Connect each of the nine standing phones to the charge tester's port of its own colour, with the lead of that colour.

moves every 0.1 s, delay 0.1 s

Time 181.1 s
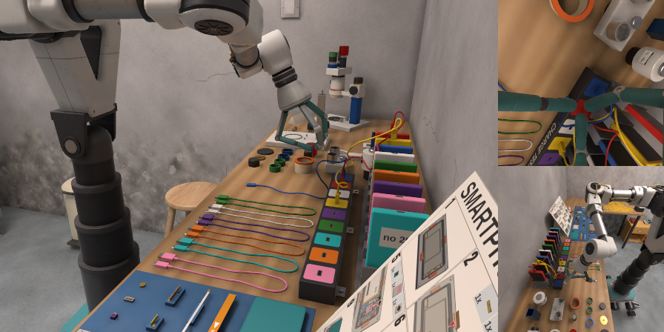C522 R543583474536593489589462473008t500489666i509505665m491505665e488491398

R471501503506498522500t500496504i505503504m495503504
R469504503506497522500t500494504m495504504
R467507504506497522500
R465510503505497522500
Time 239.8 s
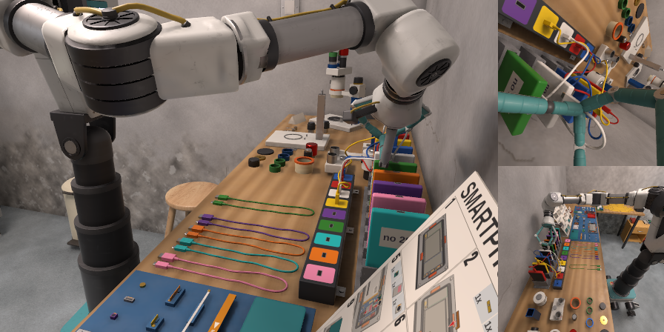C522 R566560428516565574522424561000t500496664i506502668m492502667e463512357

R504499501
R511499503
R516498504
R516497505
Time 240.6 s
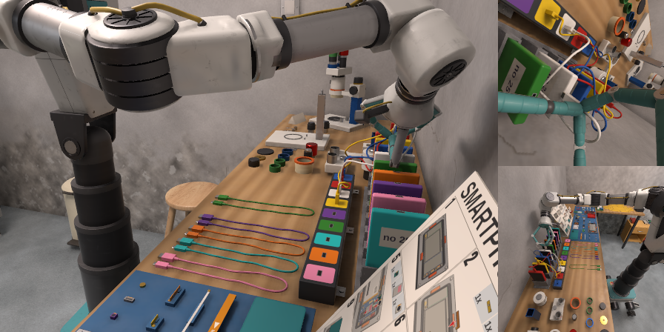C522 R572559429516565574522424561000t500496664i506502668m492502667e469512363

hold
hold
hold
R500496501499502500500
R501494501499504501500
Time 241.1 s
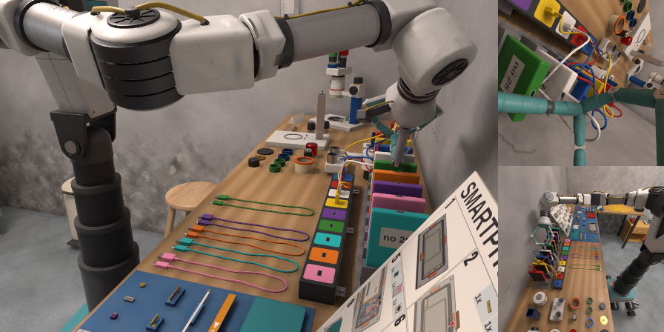C522 R572559429516565574523424561000t500496664i506502668m492502667e469511363

R501494501
R500496502
R501499503
R501500504
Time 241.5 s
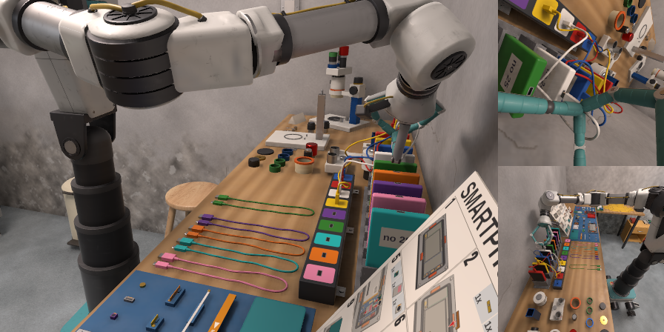C522 R573558429518566573525425561000t500496664i506502668m492502667e469511363

R501501504
R501501504
R502502504
R502502504
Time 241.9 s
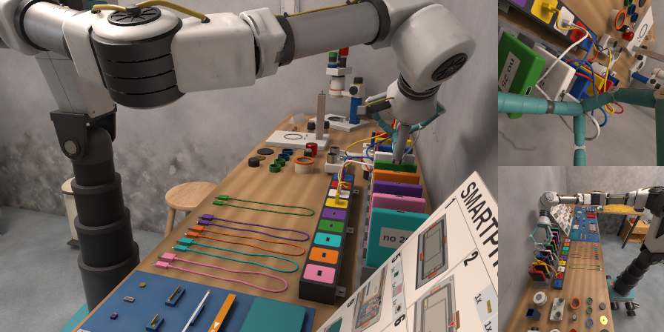C522 R574559430518566573525425561000t500496664i506502668m492502667e469511364

hold
hold
R499499502
hold
hold
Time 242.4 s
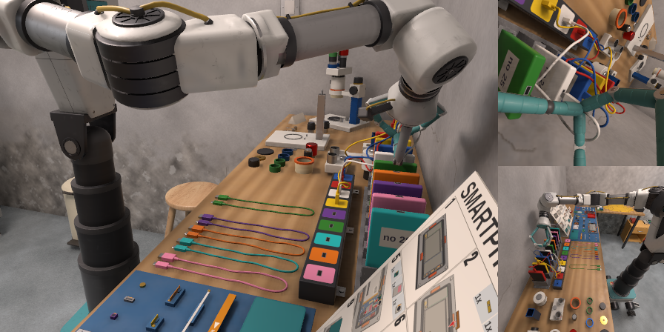C522 R574560430518566573525425561000t500496664i506502668m492502667e470511365

hold
R499500502
hold
R499501502
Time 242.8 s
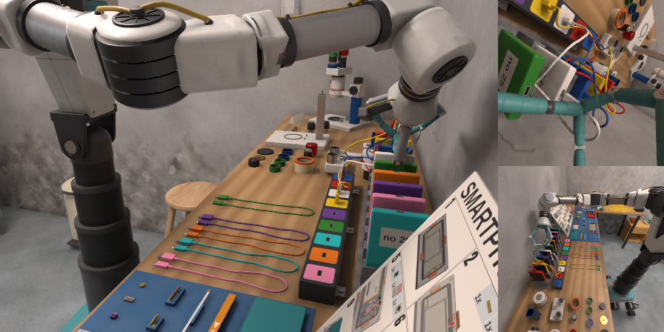C522 R574560430518566573525425561000t500496664i506502668m492502667e470511365

hold
hold
R499499502
R499497502e502496501
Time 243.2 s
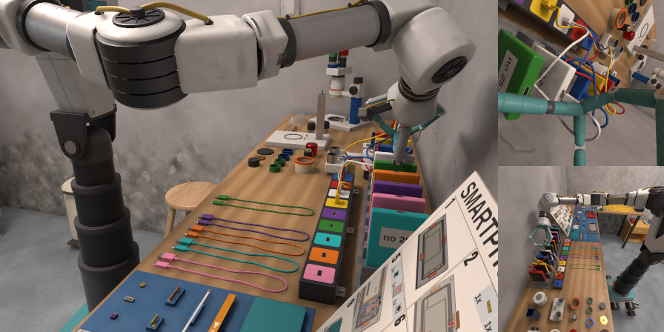C522 R574560430518566573525425561000t500496664i506502668m492503667e470511365

R498497502
hold
R497500501
R498502501
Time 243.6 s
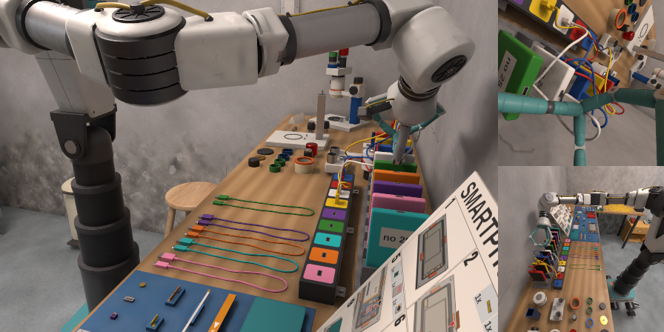C522 R574559431518566573525425561000t500496664i506502668m492503667e470510364

hold
hold
hold
R499499502
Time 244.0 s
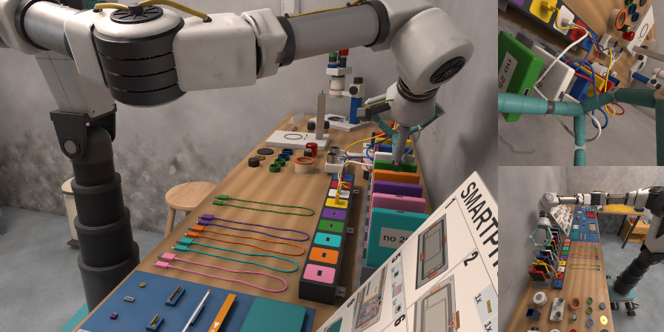C522 R574560431518566573525425561000t500496664i506502668m492503667e470511364

R499498502
R499497502
R498498502
R498500502
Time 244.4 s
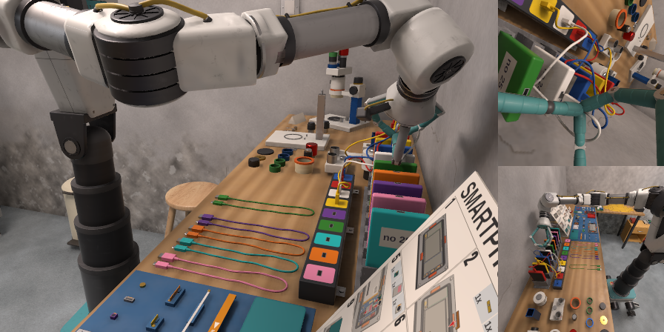C522 R574560431518566573525425561000t500496664i506502668m492503667e470511364

R498502501
hold
hold
hold
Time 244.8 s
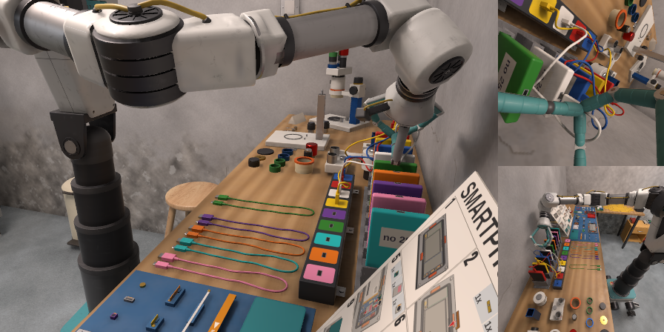C522 R574560431518566573525425561000t500496663i506502668m492503667e469511364

R499502501t500509495i481491487m517492489
R499503500499500501500t500511493i478489484m520490486
R499503499498500501500t500512493
R499503497497500501500
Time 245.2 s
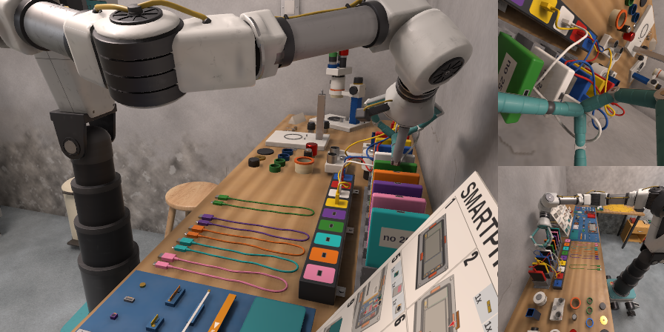C522 R574560431517566573525426562000t500497663i506502668m493503667e470511364

R498504496497500501500m520489486
R498505496497500501500i477488484
R498505496496500501500
R498506496496500501500
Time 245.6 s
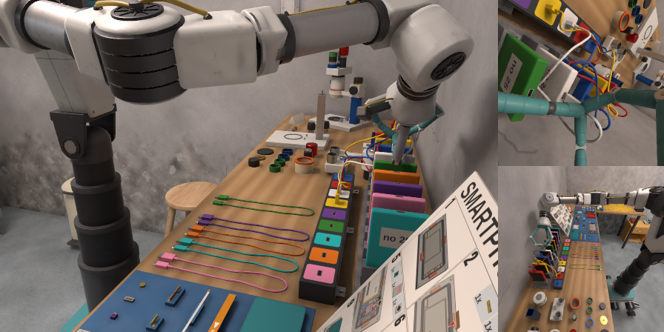C522 R574561429517569571526428564000t500498663i506503668m493504667e470510364

R498508497m521489486
R498511499
R498512500i477487484
R498514501
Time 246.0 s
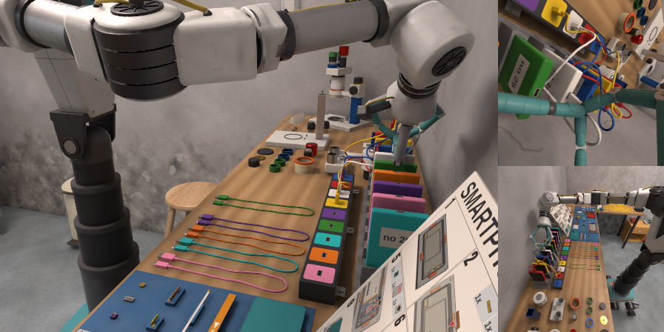C522 R574561428517571569526429566000t500499662i506504668m493504667e470510364

R498514501
hold
hold
hold
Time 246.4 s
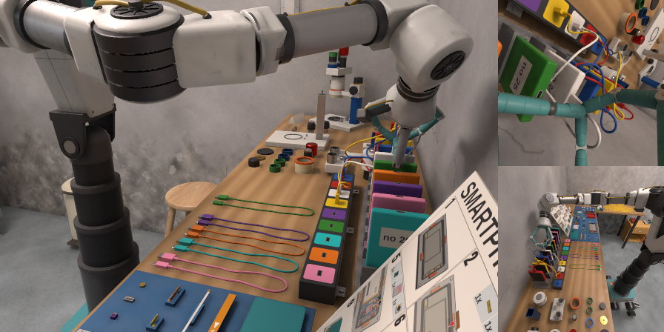C522 R574562428517571569526430566000t500499662i506504668m493504667e470510365

hold
R499504501
R499499501t500506496i481488487m518490488
R499498501t500498501i492495494m508495495
R499498501t500490504i503501498m498501499
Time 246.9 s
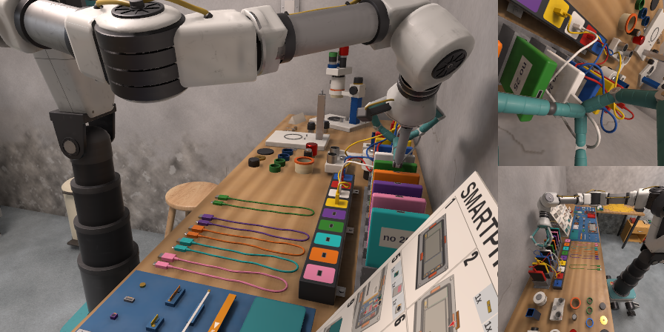C522 R574562428517571568526430566000t500497663i506503668m493503667e470510365

Rt500489505i506504500m496504500
Rt500491504m495505501
hold
Ri501501500m499501500
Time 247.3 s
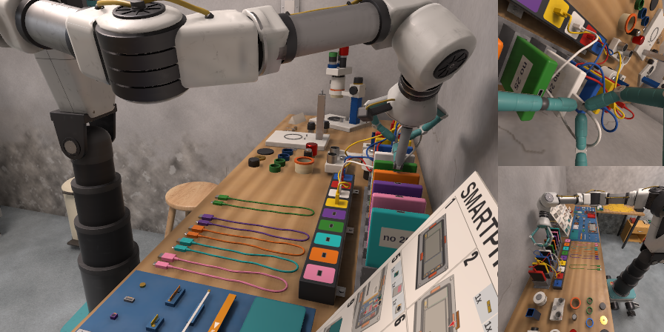C522 R574562428516571569526430566014t500487668i512507668m488507668e470510365

hold
hold
R498499502
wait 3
R497489493t500498500i502501500m498500500
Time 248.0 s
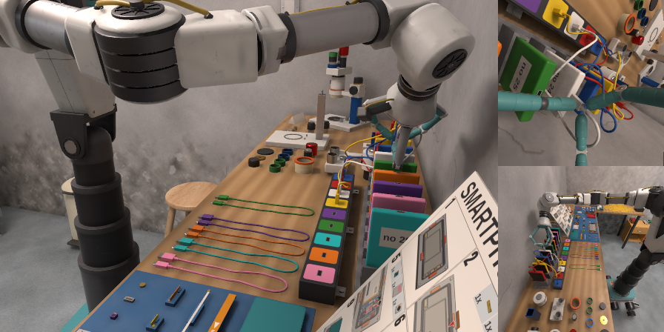C522 R573562428516571569526430566014t500487668i512507667m488507667e470510364

R494478486e496487492
R488468482498503502500
R481467484497506505500
R474473495495511509500
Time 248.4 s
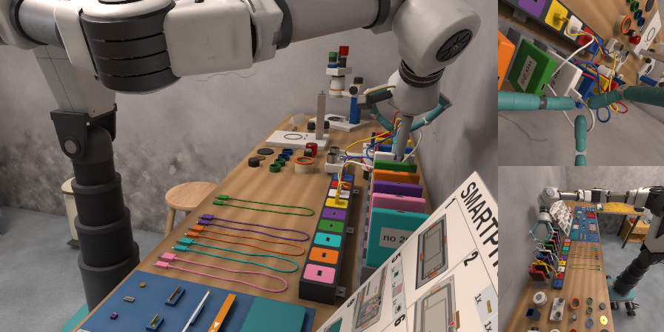C522 R570554422517572567530431566018t500485668i514508668m486507667e467505359

R469483505493514512500t500503500i498499500m502499500
R466491513492516513500t500503498i497498498m503499498
R466495517492516513500t500509495i490494494m510495495
R466498518492517513500t500502499i498499499m502499499e489483488
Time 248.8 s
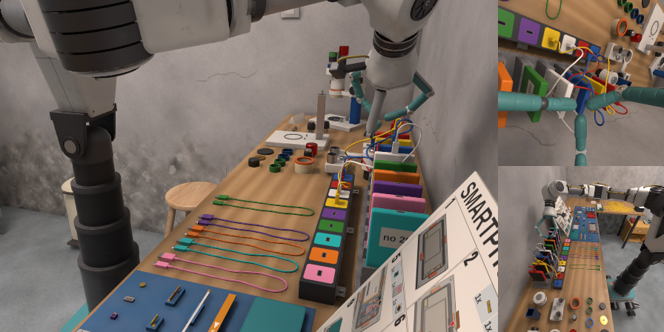C522 R560550424517580557550443565009t500489666i510506665m490506665e461500352

R466499519492517513500t500506497i494496497m506496497e493482492
R466499519492517514500t500496503i504502504m496502504e495484495
R466500519492517514500i503502503
R466502519492517514500t500495503
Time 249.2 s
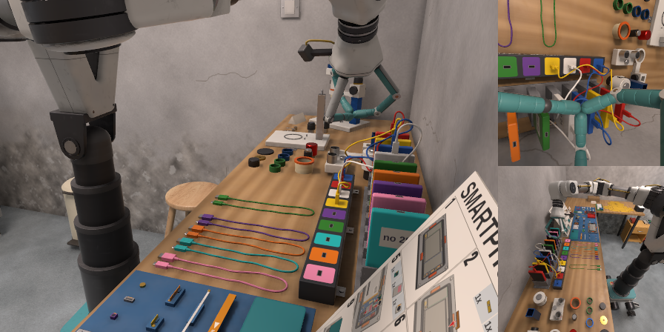C522 R547551430514588545573460556010t500489667i510506667m490505667e458494350

R465505519492516513500
R465506520492516513500
R465508519492517513500
R465511520492517514500e507489507
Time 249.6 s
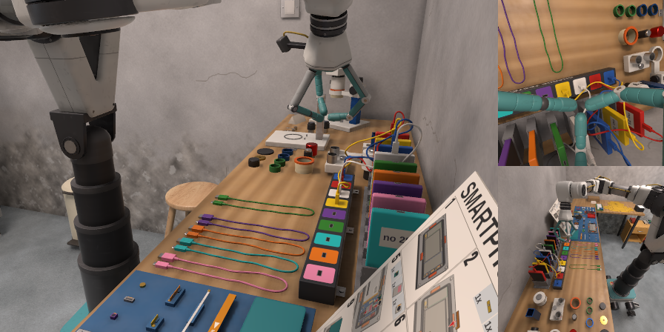C522 R534554435508594534588478542011t500488667i510506667m490506668e459490351

R465514520491517514500e509490509
R464517521491516514500
R464520520492517513500
R463524520492517513500
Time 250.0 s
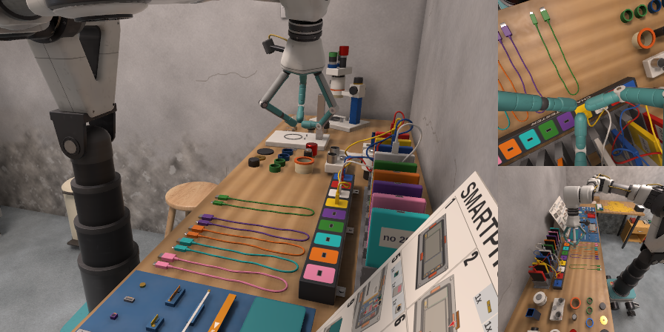C522 R523559441499597525596494528011t500488667i510506667m490506668e463488355

R463528520492517513500
R462532521492517514500
R462535522492517514500
R461537522492516513500e514511516
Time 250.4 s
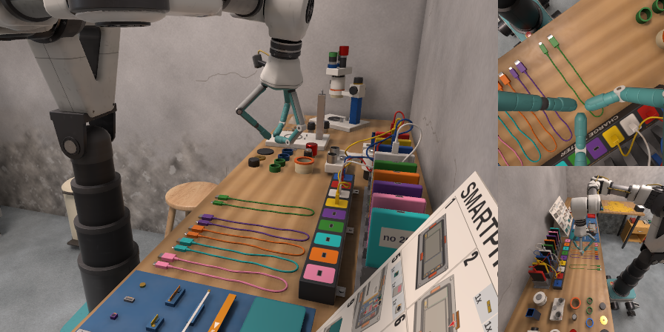C522 R508572448486598516599513505011t500488667i510506667m490506668e468490359

R461539522492516513500
R461541522492516513500
R462543522492516513500
R465542519493514511500
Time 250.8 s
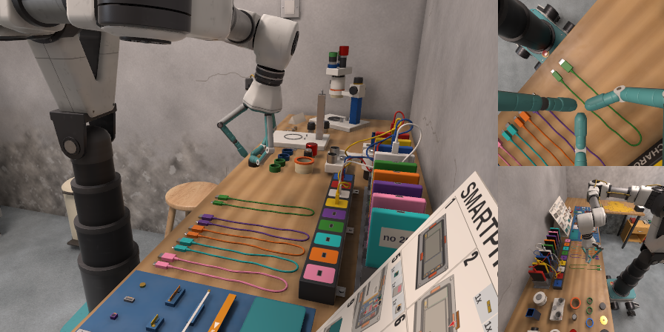C522 R496584454475596511596526487011t500488667i510506667m490506668e473496366

R471538516495511508500
R478531512497507505500
R484525508498505504500
R490516506
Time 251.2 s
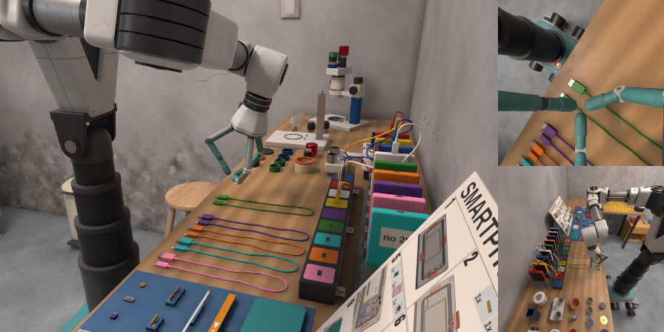C522 R487596458468594509591533475011t500488667i510506667m490506668e475503370

R494510504
hold
hold
hold
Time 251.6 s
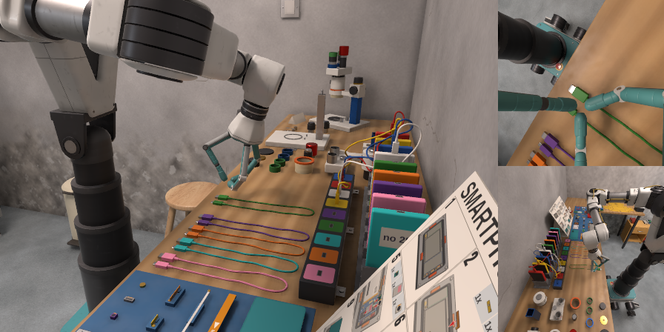C522 R486599459467594509591534474011t500488667i510506667m490506668e475505371

hold
hold
hold
R500500500
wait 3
R500509501499501500500e501502502
R501518501
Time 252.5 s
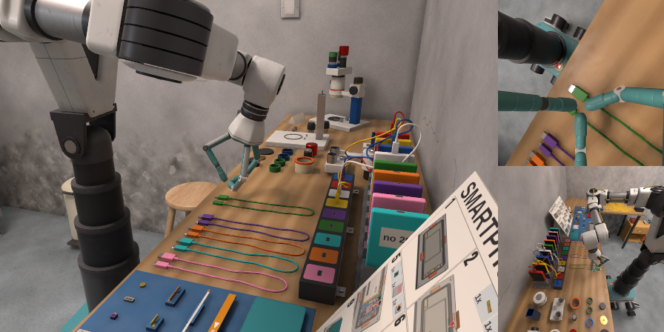C522 R486599458467594509591534474011t500488667i510506667m490506668e475505371

R501523502
R500521502500500500500
R499514502
R498508501
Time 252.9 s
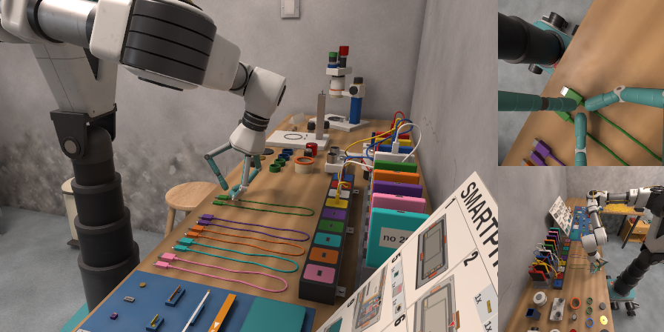C522 R486606458467594509590534473011t500488667i510506667m490506668e475509372

R496504502
R496503502
R496504502
R498506501
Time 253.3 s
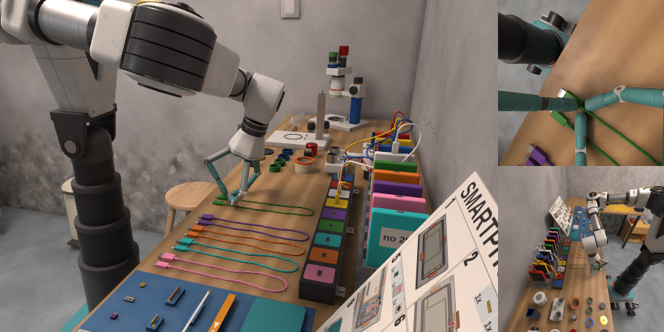C522 R485608459467594509590534473011t500488667i510506667m490506668e475510372

R499508501
R499509501
hold
R499508501t500500502
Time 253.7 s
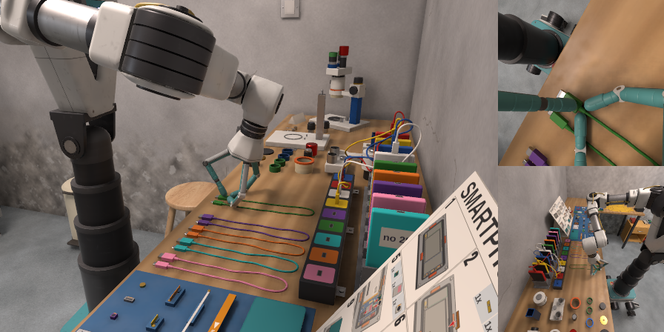C522 R485609459468594509590534474011t500487666i510506667m489505667e475511372

Rt500501503m500502501
hold
Rt500501504i501501502
Ri501501502
Rt500503502i496498501m504499501
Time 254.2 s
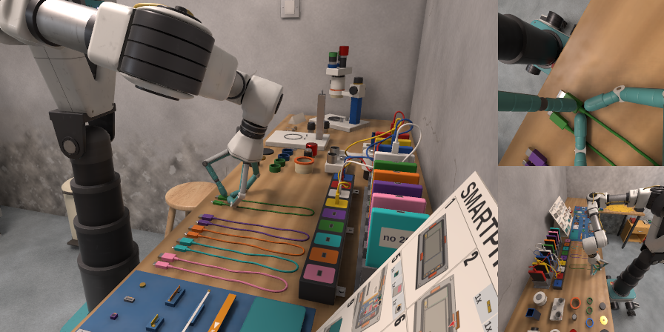C522 R485609459468594509590534474011t500488666i510506667m490506667e475511372

Rm504498501
hold
Ri496498500m500500501
Ri496497500
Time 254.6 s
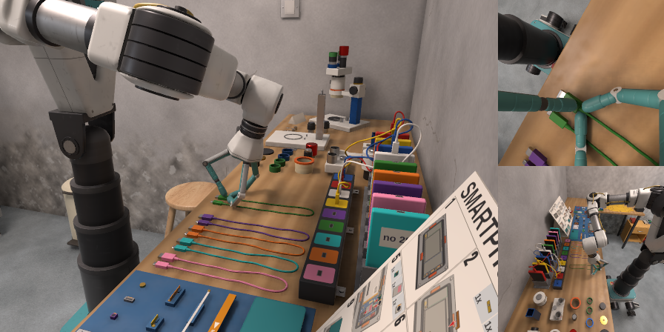C522 R485609459468594509590534474006t500488666i506504668m491504668e475511372

Ri496497500
Ri500499500
Rt500503502i501500500m501501500
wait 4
Rt500499501i499499499m502500499
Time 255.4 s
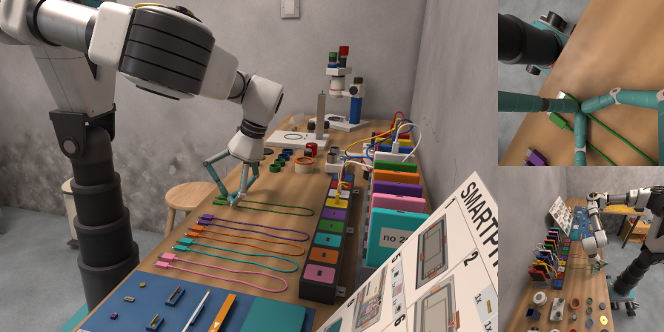C522 R485609459468594509590534474006t500490665i506504667m490505668e475511373

Rt500501500i496497497m505498497
Rt500503500i494496497m507497497
Rt500503500
R498505500
R498500500
